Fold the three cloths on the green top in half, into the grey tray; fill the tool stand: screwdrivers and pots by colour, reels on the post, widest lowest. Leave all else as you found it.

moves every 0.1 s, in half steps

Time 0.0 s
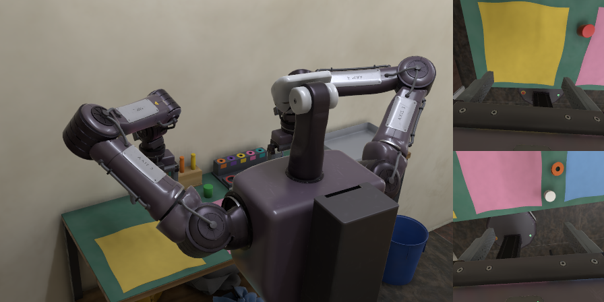C529 R556704592500600500588500547110e628623574 L460713563500600500588500548110e441627492

R501498498 L501498498
R493502496500496500500 L497502496500504500500
R481508494500488500494 L494506494500512500494
R466516491500480500500 L489512492500520500500
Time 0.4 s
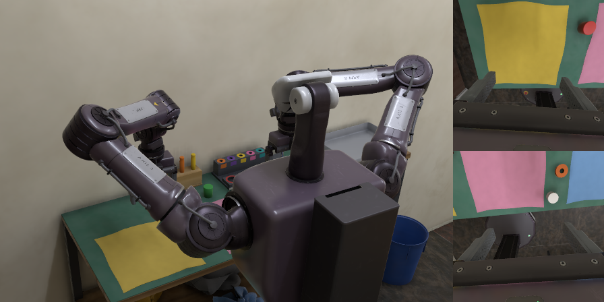C529 R553706591500600500585500553107e626623575 L460714563500600500591500542104e440627492

R454520489500472500489 L483516489500526500495
R449522486500468500500 L482518488500528500500
R449522486502468501496 L482516488500530500496
R450522487502470501500e444492511 L484516487500530500500
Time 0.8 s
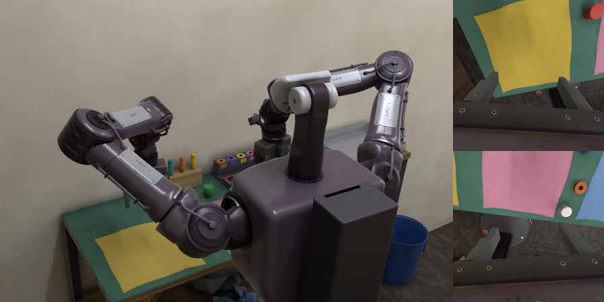C529 R541711589500600500570500572095e615622578 L455718560500600499598500521095e439628490

R450524487500470500496e442494510 L484516487502530501496
R450524487499468502500e442498510 L483516489502530501500
R449522488499468502496 L483516489500530500496
R449522488500468500500 L483518489500530500500
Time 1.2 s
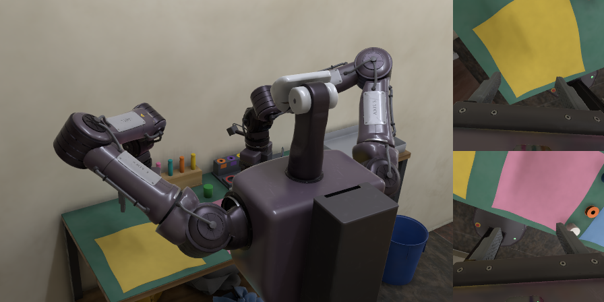C529 R530717586501600500550500586087e602621580 L451722558500600500600500497087e437629488

R450524487502468501495 L483518489500530500495e489516496
R450524487501470503500 L483516489500530500500e489518496
R449522488499470502496 L483516489500530500496
R449522488500468500500 L485516490500528500500
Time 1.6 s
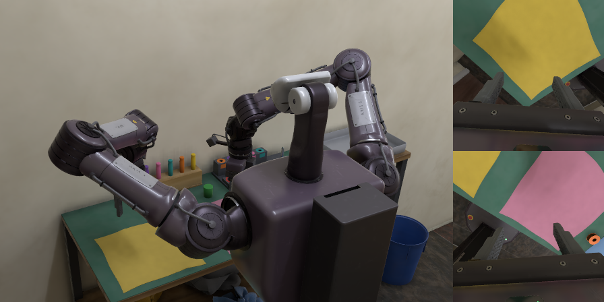C529 R518722584500600500528500596078e590622581 L447726556500600500597500474078e435633486

R450522487500468500496 L485518490500528500496e485522494
R452522488502468501500 L483518489500530500500e486524497
R451524489502468501496 L484516487500530500496
R451524489499470502500 L485516490502530501500
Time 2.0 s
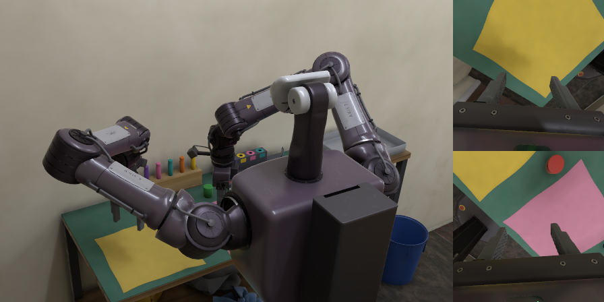C529 R506728581501600500503500600070e577624579 L443731553501600500588499452070e432636484

R452522488499470502496e444512486 L485516490502530501496e489522496
R452522488500468500500 L485516490499530502500e488524498
R452522488500468500495 L485516490499530502495
R451522489501470503500 L485518490500530500500
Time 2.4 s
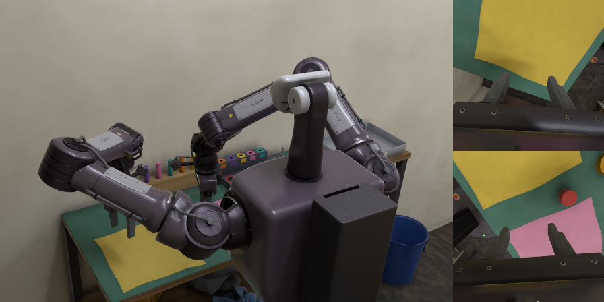C529 R494733578501600500479500598061e564627576 L439735551500600500574500433061e430640482

R451522489501470503496 L487518491500530500496e491520495
R454524489500468500500 L490516493500530500500e490524497
R457526490500468500500e452534488 L490518493500528500500e494514499
R464530492502474501500e462544498 L490522493502526501500e495514502
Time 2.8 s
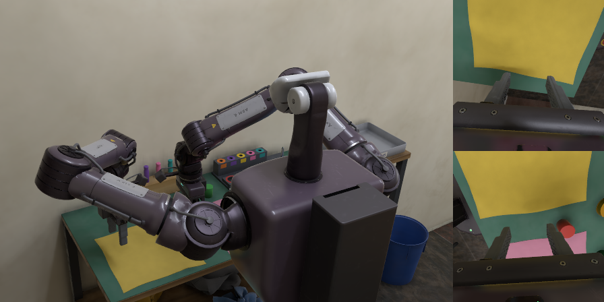C529 R484739576501600500456500590057e554632572 L436739550500600500557500418057e429644481

R472534494501480503500e468546501 L490528493502520501500e491526500
R481540494499488502500e472548505 L492536493500512500500e491530504
R489544494500496500497e479550509 L494544494500504500497e493530510
R496548498502498501497e484554512 L497550496500500500497e492536511
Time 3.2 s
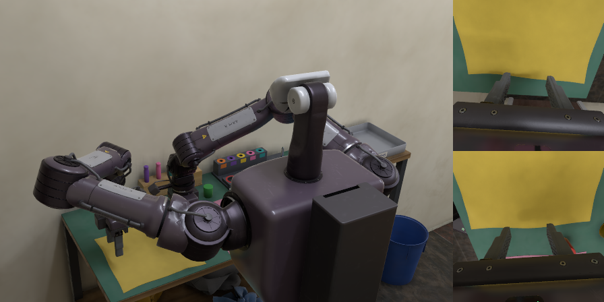C529 R479749575500600500449500586057e548642573 L434749548500600500551500414057e427649480

R500550500502500501497e488554514 L502550496500500500497e494536511
R503542499e490546510 L503540499e498524512
R505530498e494534506 L503528499e498520512
R504516500 L504516497e498518508
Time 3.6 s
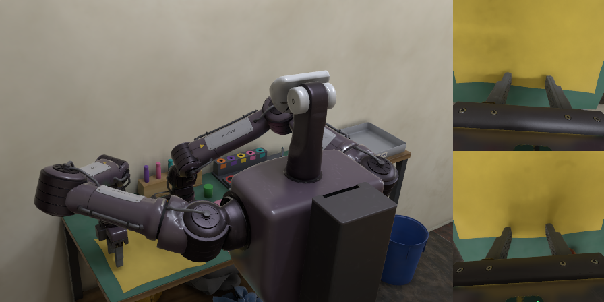C529 R479757575500600500449500586054e547652576 L434757548501600500551500414054e425655482

Le500506504
hold
hold
R503498499 L503498499
hold
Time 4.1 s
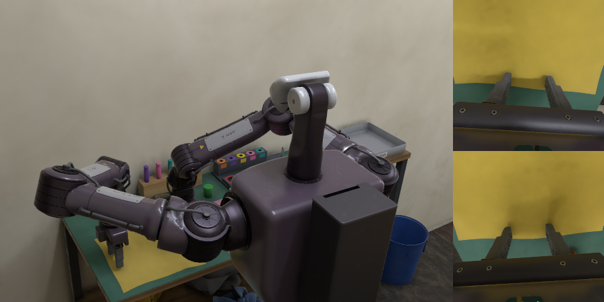C529 R479758575500600500449500586054e547652576 L434758548501600500551500414054e425656482

hold
R505498498
L505498498
hold
L503496499
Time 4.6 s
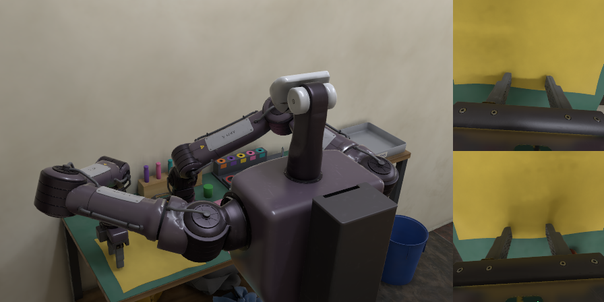C529 R480758575500600500449500586054e547652576 L434758548501600500551500414054e425656482

hold
hold
R503500499 L503502499
R503502499 L503504499
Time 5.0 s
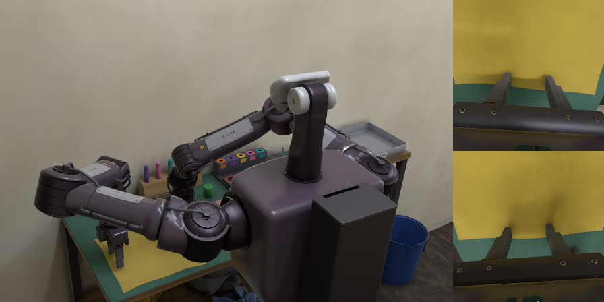C529 R480758575500600500449500586054e547652576 L434758548501600500551500414054e425656482

R503502499 L503504499
R503502499 L503504499
hold
R503500499 L501500498
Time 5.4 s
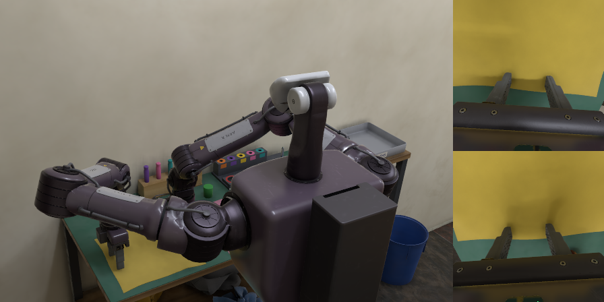C529 R480759575500600500449500586054e547653576 L434759548501600500551500414054e425657482

R503500499 L501500498
R503502499
L503500499
R503500499 L503502499
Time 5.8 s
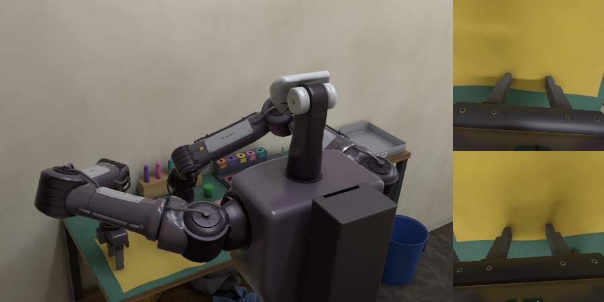C529 R480759575500600500449500586054e547653576 L434759548501600500551500414054e425657482

R503500499
R504502497 L503502499
hold
R503500499
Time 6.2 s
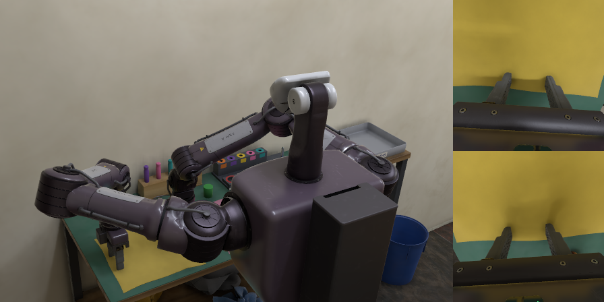C529 R480759575500600500449500586054e547653576 L434760548500600500551500414054e425657482

R503502499
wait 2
R503502499500500500495 L503502499500500500495
hold
L503504499500500500495
hold
L503502499
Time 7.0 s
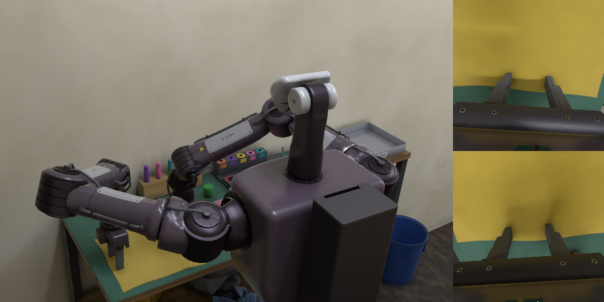C529 R480760575500600500449500586050e546654576 L434760548500600500551500414050e425657483

hold
R502502501500500500493 L503502499500500500493
hold
L504504497
hold
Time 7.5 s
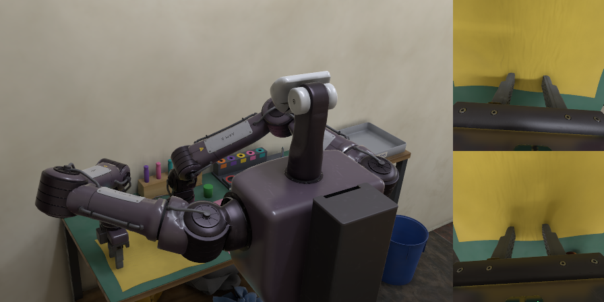C529 R480760575500600500449500586043e546654576 L434760549500600500551500414043e425657483

R503502499500500500494 L504502497500500500494
hold
R503502499500500500494 L501504498500500500494
hold
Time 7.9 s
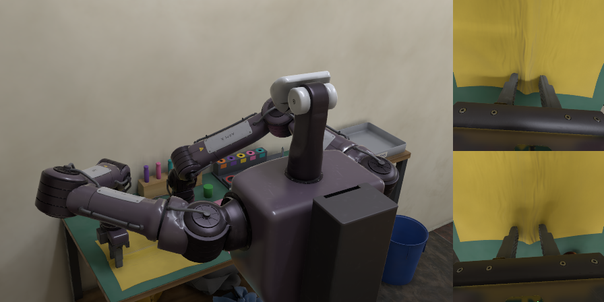C529 R480760575500600500449500586032e546654576 L434760548500600500551500414033e425657483

R503502499500500500494 L501504498500500500493
hold
R503504499500500500494 L502502496500500500494
hold
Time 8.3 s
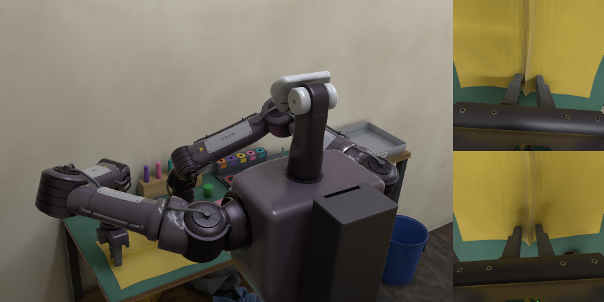C529 R480760575500600500449500586022e546654576 L434760548500600500551500414022e425657483

R504502500500500500493 L503504499500500500494
hold
R503502499500500500495 L501504498500500500493
hold
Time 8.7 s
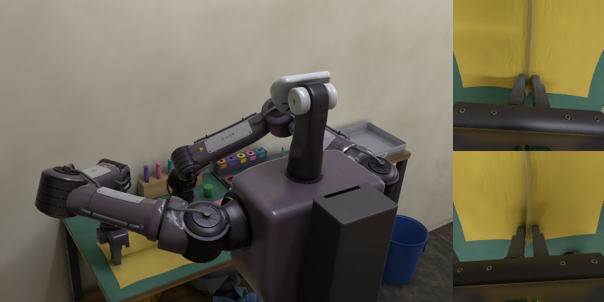C529 R480760575501600500449500586011e546654576 L434760548500600500551500414010e425657483

R503504499499500502496 L502502496500500500497
hold
L504504497
R503502499500500500495
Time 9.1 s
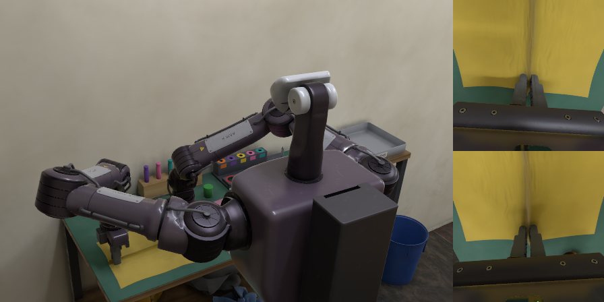C529 R480760575500600500449500586005e547654576 L434760549500600500551500414006e425657482

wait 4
L502502496
R503504499
L504504497
hold
R503502499
hold
hold
R503504499
L502502496
hold
R503502499
L504504497
hold
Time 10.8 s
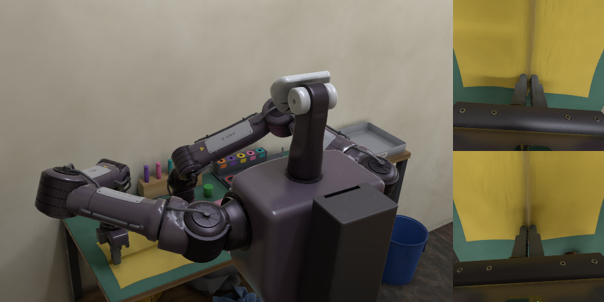C529 R480760575500600500449500586003e547654576 L434760549500600500551500414006e425657482

hold
R503504499
hold
hold
hold
hold
R503502499
hold
hold
R503504499
hold
hold
R503502499
hold
hold
R503504499
hold
hold
hold
R503502499
hold
hold
R503504499
hold
hold
hold
R503502499
hold
hold
R503504499
hold
hold
hold
R503502499
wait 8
L503498499500500500500
hold
L503500499500500500495
hold
L503498499500500500508
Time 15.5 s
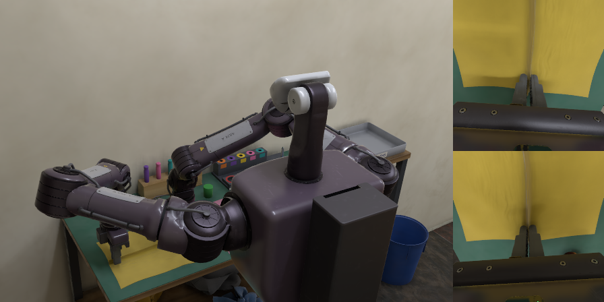C529 R480760575500600500449500586003e547654576 L434759549500600500551500414005e425657483

hold
hold
hold
hold
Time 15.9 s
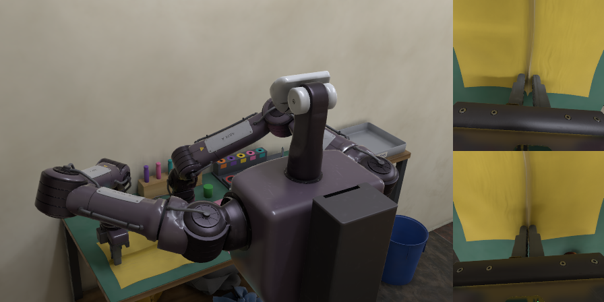C529 R480760575500600500449500586003e547654576 L434759549500600500551500414013e425657483

hold
L501500498500500500494
L501500498500500500494
L503498499500500500494
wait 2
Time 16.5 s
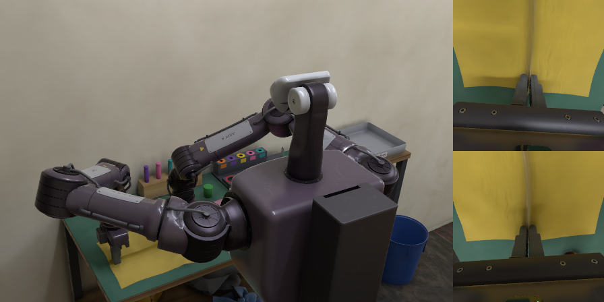C529 R480760575500600500449500586003e547654576 L434759549500600500551500414004e425657482

L502500501500500500495
hold
hold
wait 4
R503492499 L502490496
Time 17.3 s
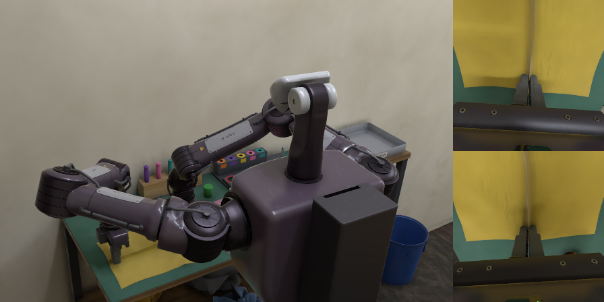C529 R480760575500600500449500586003e547654576 L434760549500600500551500414002e425657483

R503478499 L502480496
R503462499 L504466497
R503452499 L504454497
R504450500 L504450497
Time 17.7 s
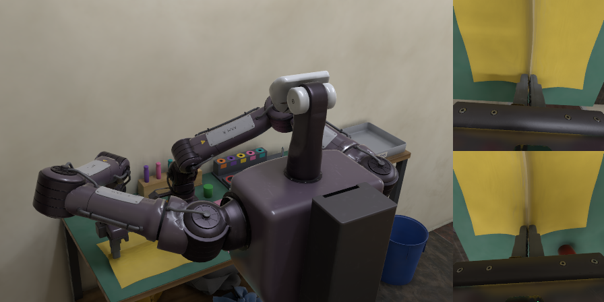C529 R480752575500600500449500586003e548650576 L434753548500600500550500414002e425655480

R503450499 L504450497499498502500
R503452499 L503450499
R503450499 L503450499
R503450499 L503450499e505478498
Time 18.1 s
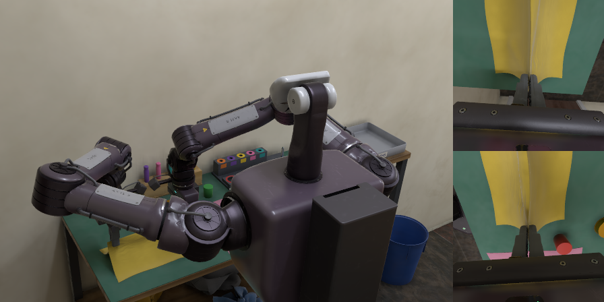C529 R479743575500600500449500586003e551644576 L434743548500600500551500414002e426652478

R504452497 L503450499
R503450499e501470485 L503450499
R504450500e501472485 L503452499e507474499
R506452501 L506452501e511464504
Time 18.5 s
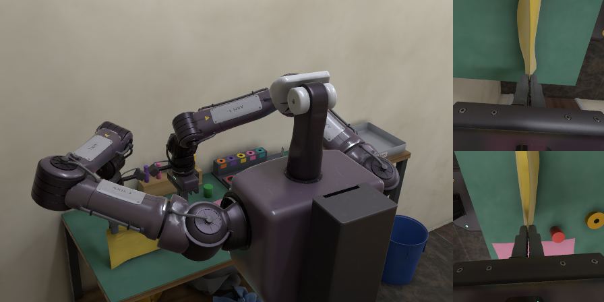C529 R480731575500600500449500586003e552637574 L434731548500600500551500414002e427646476

R511454506 L511452504e514462508
R519454511 L519452511e517462514
R529458518 L529458518e517468523
R542466527 L542466527e519470536
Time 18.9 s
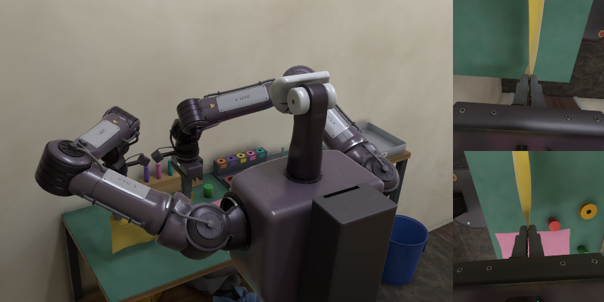C529 R483721578500600500449500586003e557631574 L438721551500600500551500414002e430638478

R552476535501500498500 L549476536e524466543
R554484539 L552484538e525470546
R554486539 L553486536
R555488537 L555486537
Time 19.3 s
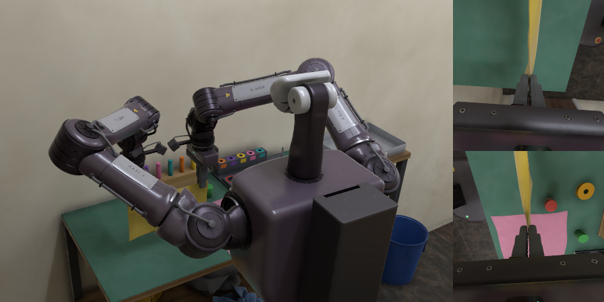C529 R494717586500600500449500586003e568628578 L449717559499600500551500414002e436632487

R555486537 L555486537
R555486537 L555488537
R556488535 L554486539e536480547
R555486537 L555486537e544472544
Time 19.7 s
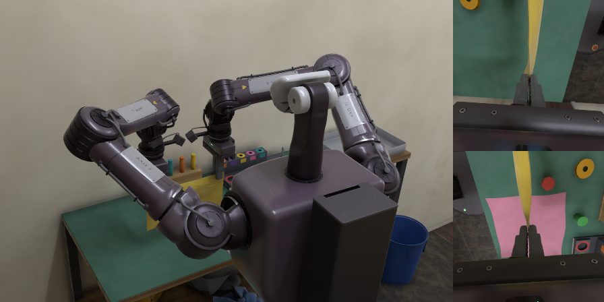C529 R506714595500600500449500586003e579626581 L461714568500600500551500414002e441629497

R553486536 L552486535e539480542
R542490527 L542490527
R527492517 L529494518
R512496507 L512496507
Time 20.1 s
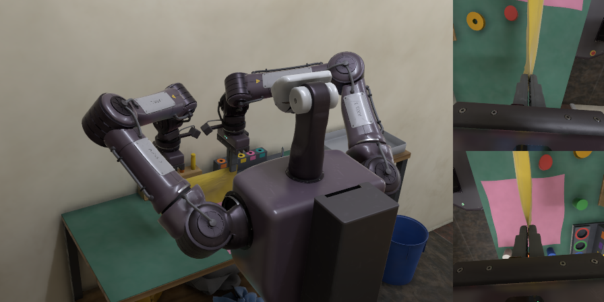C529 R515712602500600500449500586003e586625582 L470712575499600500551500414002e448626504

R504498500
L499498497
hold
hold
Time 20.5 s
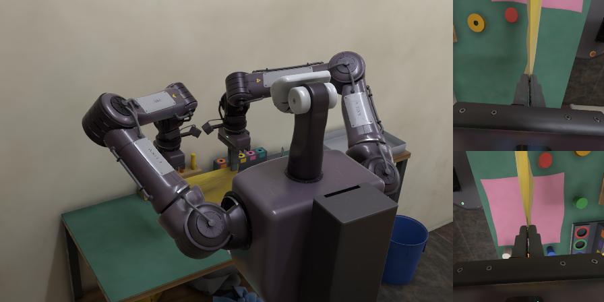C529 R515712602501600500449500586003e587625583 L470712575500600500551500414002e448626504

hold
hold
hold
hold
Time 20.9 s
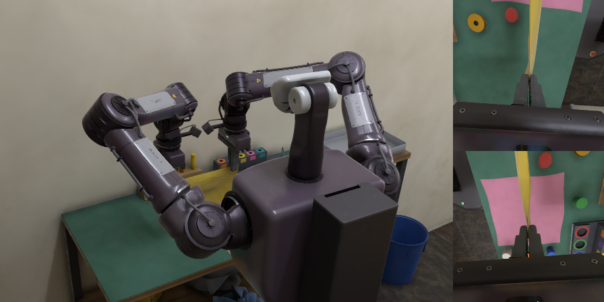C529 R515712602501600500449500586003e587625583 L470712575500600500551500414002e448626504

hold
hold
hold
hold
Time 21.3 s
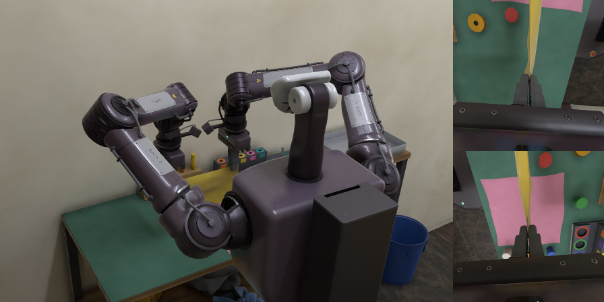C529 R515712602501600500449500586003e587625583 L470712575500600500551500414002e448626504

hold
hold
hold
hold
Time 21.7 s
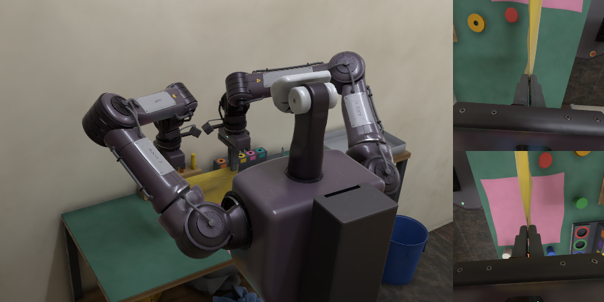C529 R515712602501600500449500586003e587625583 L470712575500600500551500414002e448626504

hold
hold
hold
hold
hold
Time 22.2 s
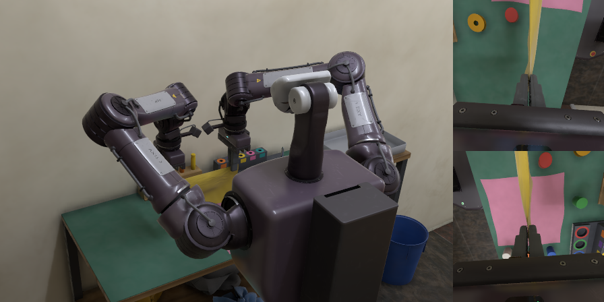C529 R515712602501600500449500586003e587625583 L470712575500600500551500414002e448626504

B500497500
B501491500
B501485500
B501480500
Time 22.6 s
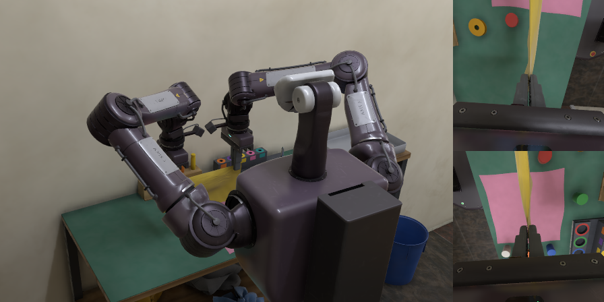C529 R519712604501600500449500586003e590625584 L473712577500600500551500414002e451626506

B502474500
L504498497 B502469500
B502464500
B503460500
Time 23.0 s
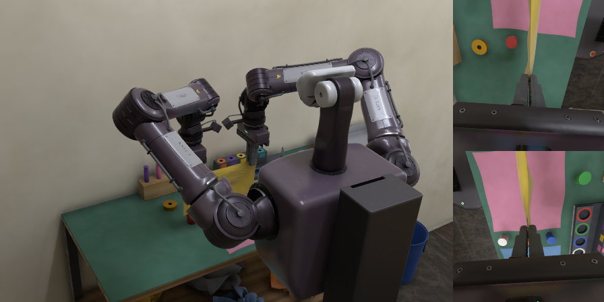C529 R531712612501600500449500586003e601625592 L486712585500600500551500414002e462626513

B503456500
B503451500
B504447500
B504444501
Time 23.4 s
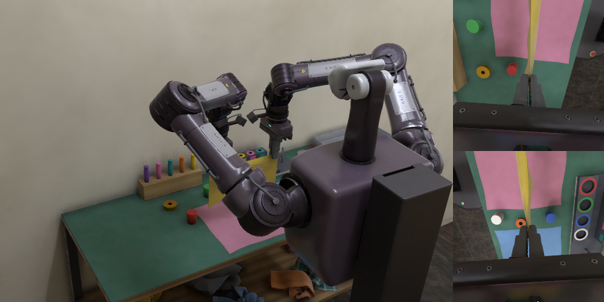C529 R550712624501600500449500586003e619625603 L505712597500600500551500414002e481626525

B504441500
B504438500
B504436500
B504434501
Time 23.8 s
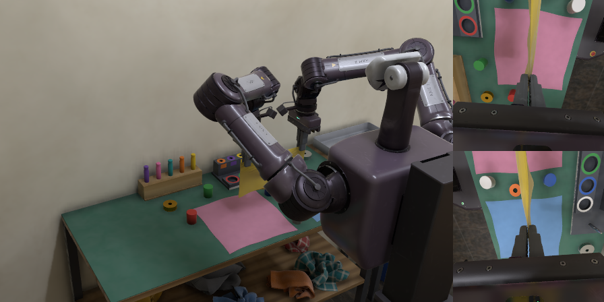C529 R574712639501600500449500586003e643625618 L529712612500600500551500414002e504626539

B505433500
B505432500
B505432500
B505431501
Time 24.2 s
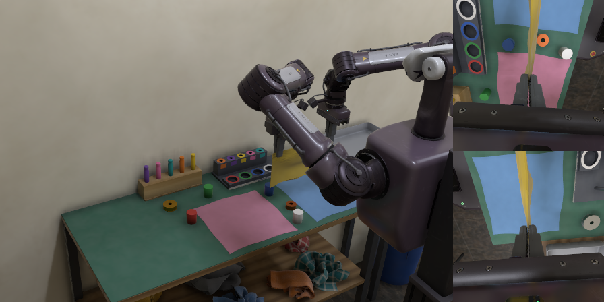C529 R600712656501600500449500586003e668625634 L555712628500600500551500414002e530626556

B505432500
B504433500
B504434500
B504436500
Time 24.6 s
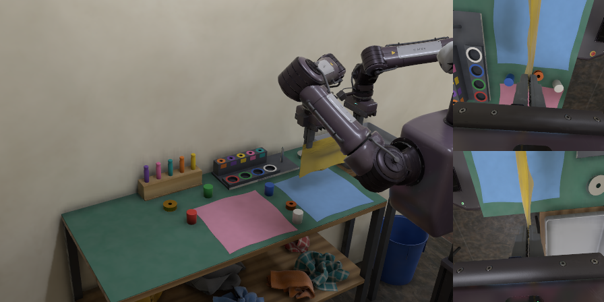C529 R626712672500600500449500586003e694625651 L580712645500600500552500414002e555626572

B504439500
B504442501
B504445501
B503449500
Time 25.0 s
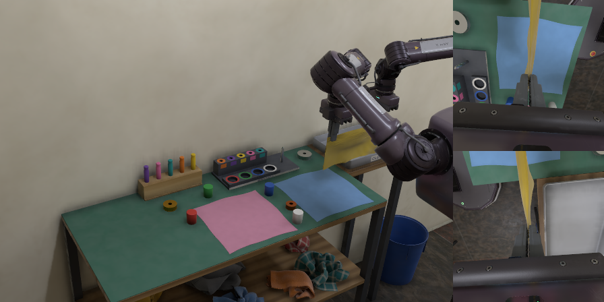C529 R647712686500600500449500586003e716625665 L602712658500600500552500414002e578626586

B503452500
B503456500
B503461500
B502466500
